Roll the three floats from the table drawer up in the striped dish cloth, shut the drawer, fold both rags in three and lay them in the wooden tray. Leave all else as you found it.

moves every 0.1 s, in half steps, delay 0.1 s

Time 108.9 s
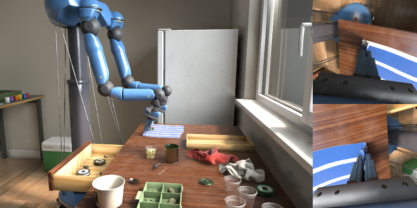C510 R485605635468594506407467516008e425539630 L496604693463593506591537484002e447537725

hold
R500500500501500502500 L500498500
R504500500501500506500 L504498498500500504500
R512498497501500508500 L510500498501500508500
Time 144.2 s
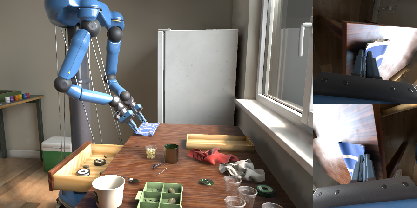C510 R470608638560579490422561514003e368531611 L479608695560579489578439486007e406534767

hold
R498500501
hold
R500500500
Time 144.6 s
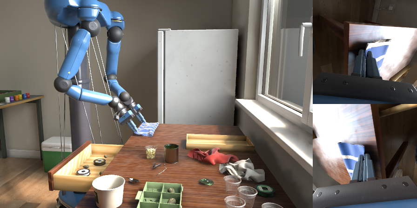C510 R469608638560579490422561514003e368531611 L478608696560579489578439486007e406534767

hold
R497500499498500496500 L497500499500500496500
R494502501499500492500 L494502501499500492500
R490504502498500490500 L490504502498500490500
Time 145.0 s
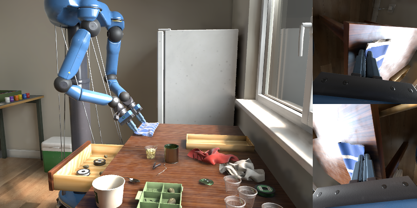C510 R469608638561578490423562513003e368531610 L478608696561578489577438486007e407534768

R488504503497500488500 L490504502499500487500
R489502500499500487500 L492504501499500487500
R494502501500500489522 L494502501498500490517
hold
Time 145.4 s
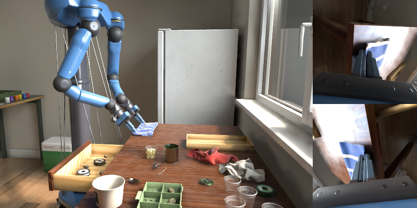C510 R467609638569572489429570512003e370529602 L476609696569572488571430487007e412533771

R498500501
hold
hold
hold
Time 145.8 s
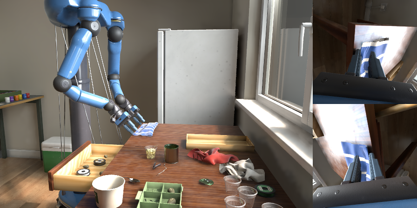C510 R467609639570571488430571512024e371529602 L476609696570571488570429488023e412533772

hold
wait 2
R485496500
R475490502502500504500
R482490504
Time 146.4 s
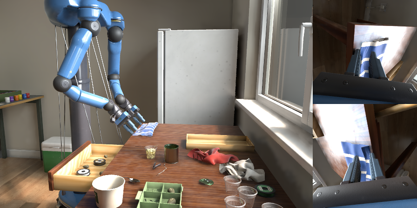C510 R464608639569571488430570512025e371528598 L476609696570571488569429488023e412533772

R494496501
hold
hold
R504488500501500506500 L498494501501500508500
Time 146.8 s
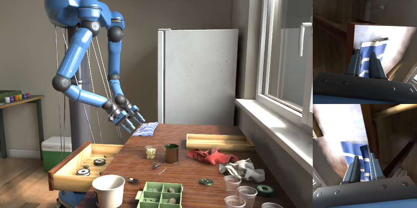C510 R463607639569572489429570512025e371528597 L476609696570571488569429488023e412533772

R510476498502502514500 L500482500502500514504
R515466495502502523500 L506472499503500523500
R522464495502500530517 L512468501505500531518
R530470493506500533500 L521468502505500535500
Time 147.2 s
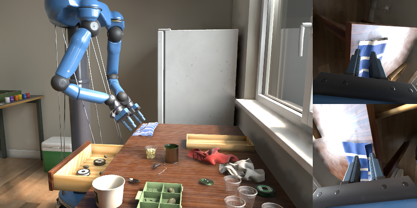C510 R465603638561579489423562514025e366528605 L476605696562578489576437487024e407533770

R534480492506500534533 L529474500506500534533
R535488491506498534500 L534482498506502534500
R537494490505498535540 L537488499507502536523
R537500490505500535532 L535494500507500536500
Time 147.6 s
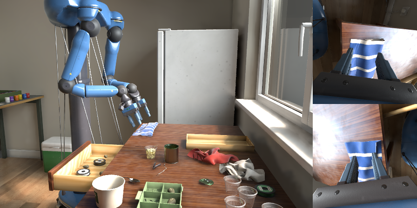C510 R473598636536593493408536516049e377536624 L483599696536593493592463484064e405538753

R537506490506500534532 L532502499506500534512
R535512491506500534500 L532510499506500534500
R534514492506500533509 L530512500506500533506
R528514494502500525500 L524510500504500524500
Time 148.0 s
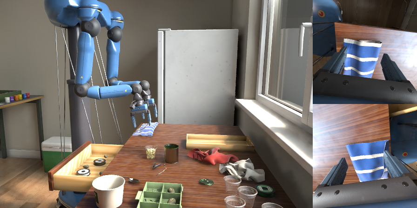C510 R480599634513599498402514517088e393540629 L490600696513599497598487483083e415541742

R518512496501500517500 L517508499503500516500
R507506497501500508500 L508504499501500508500
hold
R498498501
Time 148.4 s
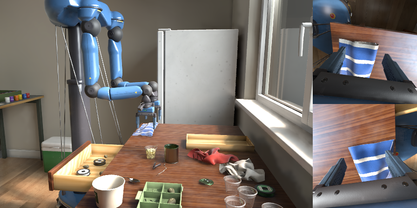C510 R485602633499600500401499517094e405541630 L494602696499600499598501482089e425541736

L498500501
hold
R502506499 L500506500
R500512500 L500512500500500500497
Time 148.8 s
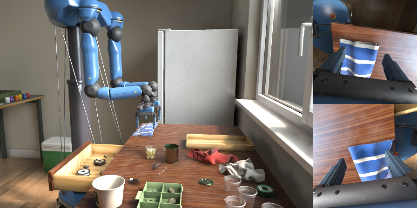C510 R484602633499600500401499517094e405541630 L493602696499600500598501482089e425541736

R501518502 L500518500
R501522502 L502520499
R501524502 L502524499
R500522500500500500497 L502524499
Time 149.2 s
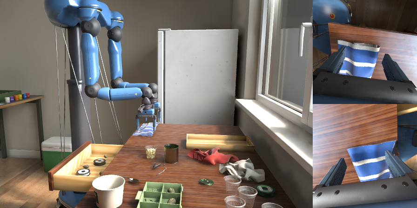C510 R485606633499600500401499517094e405541630 L494606696499600500598501482089e425541736

R500524500 L503524501
R501524502 L503522501
R501518502 L502518499
R500512500 L500514500
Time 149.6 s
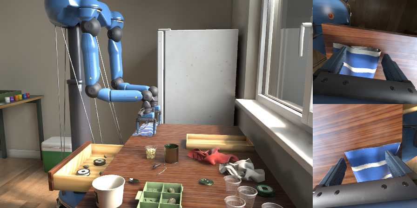C510 R485611634499600500401499517094e406541630 L494611696499600500598501482086e426541735

R500506500 L500506500500500500497
hold
hold
hold
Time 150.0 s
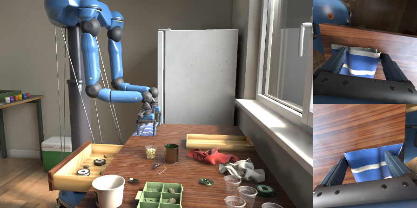C510 R485613634499600500401499517091e407541630 L494612696499600500598501482086e426541735

hold
hold
hold
R500500500500500500494 L502504499499500498494
R503500501 L504504498
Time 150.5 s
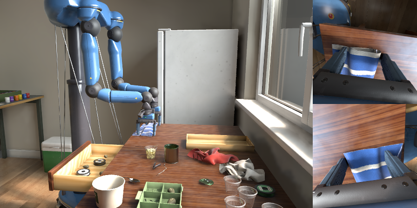C510 R485613634499600500401499517091e407541630 L494612696498600500598502482083e427541735

R504500500 L504504498499500498494
L504504500
R504500500500500500494 L504504500499500498494
R504500500500500500494 L504504498
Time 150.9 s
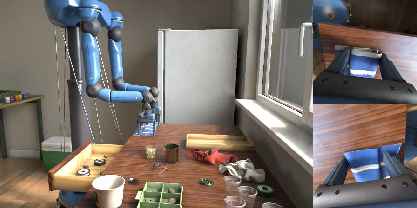C510 R485613634499600500401499517085e407541630 L495612696498600500598502482071e427541734

R504500500500500500494 L504504498501500497494
R504500500500500500494 L504504500
R504500500499500498494 L504504500499500498494
R504500500499500498494 L504504498
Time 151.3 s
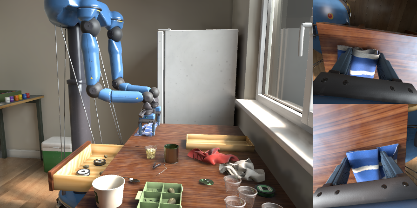C510 R486613634499600500401499517073e408541630 L496612695498600500598502482059e428541734

R504500498500500500494 L504504498499500498494
R504500498500500500494 L506504499
R504500500500500500494 L506504499499500498494
R504500500500500500494 L504504498
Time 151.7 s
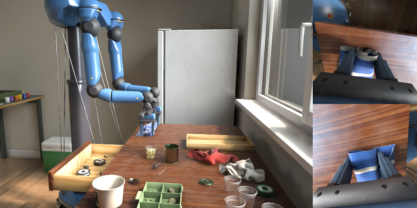C510 R487612634499600499401499517061e408541630 L496612695498600500598501482048e428541734

R503500501500500500494 L504504498499500498494
R503500501500500500494
R504500500500500500494 L504504500499500498494
R504500498500500500494 L504504500
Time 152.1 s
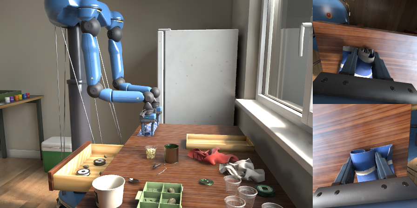C510 R488612634499600499401499517047e409541630 L497612695499600500598501483031e429541733

R502500499500500500494 L504504498500500500494
R503500501500500500494
R503500501500500500494 L502504499500500500494
R500502500500500500494
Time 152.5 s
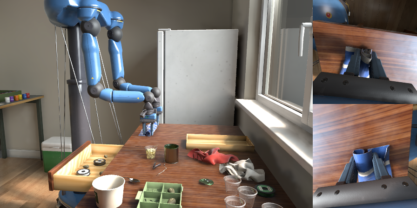C510 R488612634499600499401500517035e410541630 L498612695499600500598501483019e430541733

R500502500500500500494 L500504500499500498494
R500500500500500500494
R500500500500500500494 L500504500500500500495
R500500500500500500494
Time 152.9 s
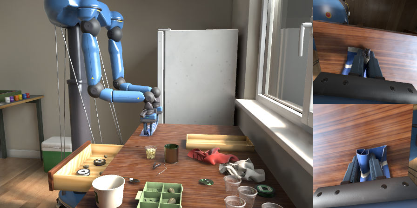C510 R488612634499600499401500517025e410541630 L498612695499600500599501483014e430541733

R502500499500500500494 L500504500500500500497
R502502499500500500494
R500502500 L500504500499500498497
R500500500500500500495 L500504500499500498504
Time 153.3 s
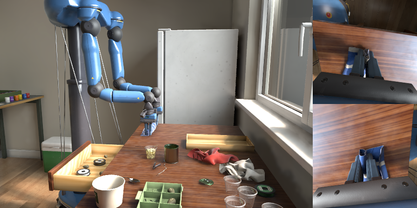C510 R488612634500600500401500517014e410541630 L498612694499600500599501483011e430541733

hold
R500502500500500500496
hold
R500494500499500498497 L500496500499500498500
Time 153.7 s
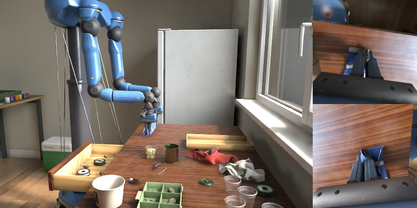C510 R488612634500600500401500517008e410541630 L498612694499600500599501483010e430541733

R502482499500500496500 L501484502500500496500
R506468499499500492500 L504468500499500492500
R513452499497500488500 L512452497499500487500
R523446497498500486500 L523446497497500484500
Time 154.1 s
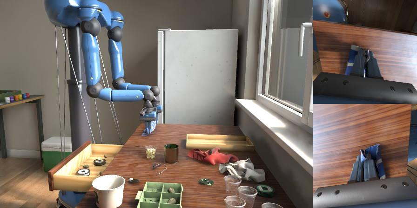C510 R489608634503600499402503517007e407541630 L499609694503600499599497483010e428541734

R533448496496500482500 L533448496496500482500
R548454494496500480500 L548454494496500482500
R560460493498500481500 L562462492498500481500
R566472491497500484500 L567472492499500483500
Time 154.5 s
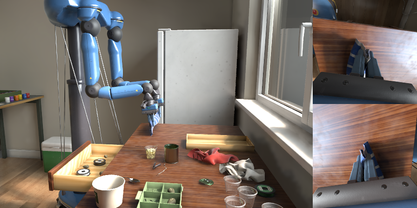C510 R496597633516599496403517517007e407541630 L506597693516599496597484483010e427541734

R566484491498500486500 L566482491498500486500
R564490491499500487500 L564490491497500488500
R565492493497500488500 L565492493497500488500
R563494494498500490500 L563494494498500490500
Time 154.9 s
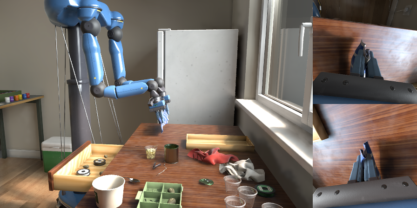C510 R513592630528596495406529516007e418541630 L523593691528596495595472484010e436540730

R560496493499500492500 L560496493499500492500
R550496493 L550498493499500494500
R535498495 L535498495
R518498496499500498500 L519498498
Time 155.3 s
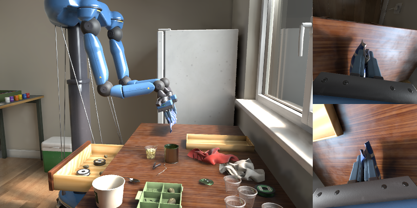C510 R525592629532594494407533516007e427539631 L535592690533594494593467484010e444539727

hold
hold
R498500501
hold
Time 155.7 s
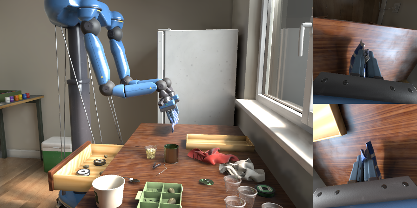C510 R526591629533594493407533516007e427539631 L536592690533594494593467484010e445538727

hold
hold
hold
hold
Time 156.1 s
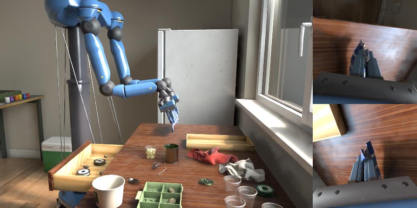C510 R526592629533594493407533516007e427539631 L536592690533594494593467484010e444538727

hold
R500498500
Re500510500 Le500508500
Re500516500 Le500516500
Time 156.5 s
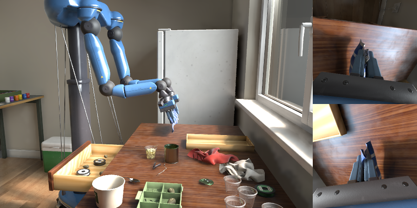C510 R526591629533594493407533516007e427539631 L536592690533594494593467484010e444538727

Re500520500 L500498500e500520500
Re500522500 Le502522499
Re502526499 Le502526499
Re502530499 Le504530498
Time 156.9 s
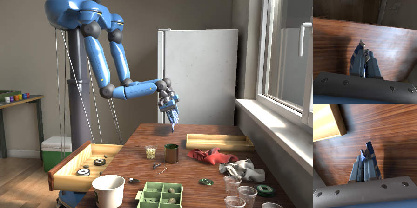C510 R526592629533594493407534516007e427543631 L536592690533594494593467484010e445543727

R500498500e504532500 L500498500e504532498
Re504536500 Le505534498
Re506538499 Le507538497
R500498500e509540500 Le507538497
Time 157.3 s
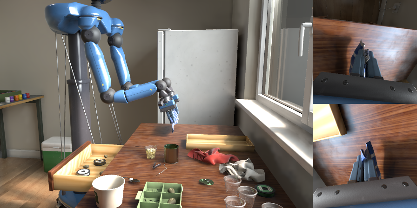C510 R526592629533594493407534516007e428550631 L536592690533594494593466484010e445550726

Re509538500 Le509538496
Re511538500 Le509536496
Re511536500 Le511536495
Re511536500 Le511536495
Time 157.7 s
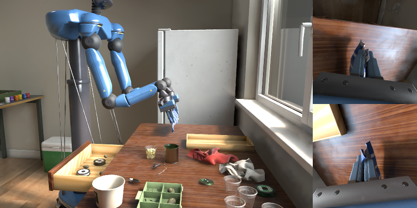C510 R526591629533594493407534516007e431561631 L536592690533594494593466484010e448560725

Re513536501 Le511536495
Re513536501 Le513536494
Re515536500 Le515536494
Re515536500 Le515536494
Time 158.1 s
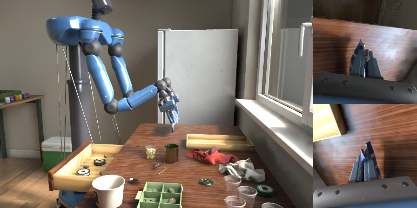C510 R526591629533594493407534516007e434569631 L536592690533594494593467484010e450568724

Re515534500 Le515534494
R500500500e513528501 Le513528494
Re511522500 L500500500e511522495
R500500500e509518500 Le509518496
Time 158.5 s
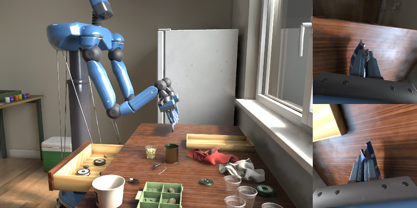C510 R526591629533594493407534516007e437575631 L536592690533594494593467484010e453575723

Re506516499 Le507514497
hold
R500502500e502508499 Le504506498
hold
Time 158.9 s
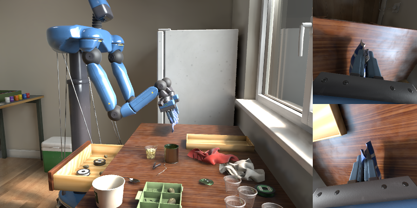C510 R526591629533594493407534516007e438577631 L536592690533594494593467484010e454577722

R500500500
hold
hold
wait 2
R514500496501500497500 L514500496501500497500
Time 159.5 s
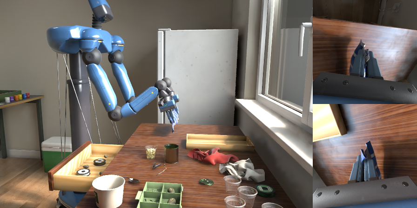C510 R526592629533594493407533516007e439578631 L536592690533594494593467484010e455577722

R531498495500500496500 L533500494500500496500
R551498493499500494500 L553498492499500494500
R568500490500500491500 L569498489499500492500
R577498486500500489500 L576498488498500490500
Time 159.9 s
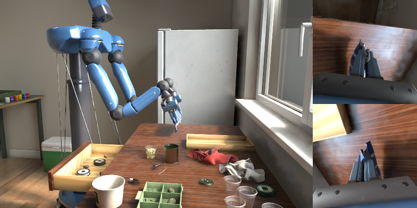C510 R533591628535593493408536516007e442576631 L543592688536593494592464484010e458575721

R579496485498500490500 L578496488497500488500
R579496487499500487500 L579496487499500487500
R579498487499500487500 L579498487500500489500
R579502487498500490500 L581502486498500490504
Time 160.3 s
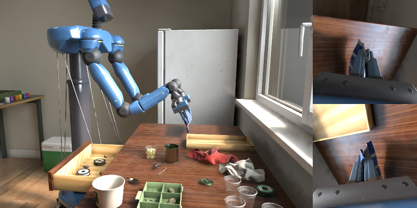C510 R550591625543590493411543516007e452571630 L561591685542590493589457485010e468570718

R579506487498500490500 L580506489498500490500
R578512488500500489500 L578512488500500489504
R569514489500500489500 L571514488498500490500
R552512490499500492500 L553512492499500492500
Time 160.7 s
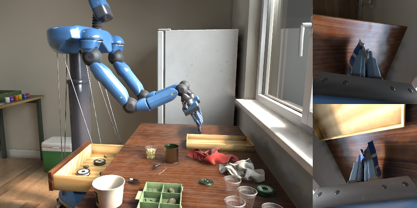C510 R568593622549587492414549515007e462564629 L578593682548587492586451485008e478563715

R536508493499500494500 L534508494499500494500
R514508496499500498500 L516506497
R496512500 L501506502
R486518504502500504500 L492512501501500502500
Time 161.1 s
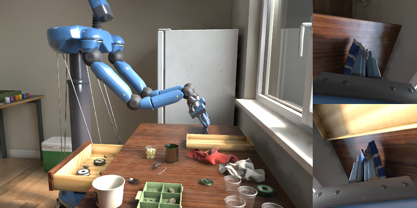C510 R576596620551585491416552515007e467560628 L587596681552585491584447485008e482559714

R482522504501500506500 L488514503
R477524503502500510500 L486516502501500506500
R474522505503500512500 L482520504500500509500
R471516504503500516500 L477520503501500513500
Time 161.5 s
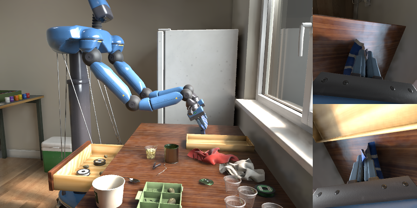C510 R572601621546588493413547516007e465562628 L584599681549587492585450485008e481560715

R471514504502500519500 L474518505502500514500
R471512504502500519500 L469516505504500518500
R472512506504500520500 L467516506504500520500
R474512505504500520500 L467514506503500523500
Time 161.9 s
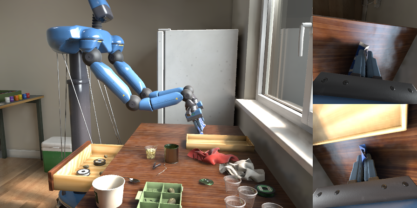C510 R565604622534594494407534516007e467560628 L578603682538592494591461484008e482559714

R473512503504500518500 L469514505503500523500
R474512505504500518500 L472514506503500523500
R476512504502500519500 L472514506504500520500
R477510503502500519500 L474512505504500520500
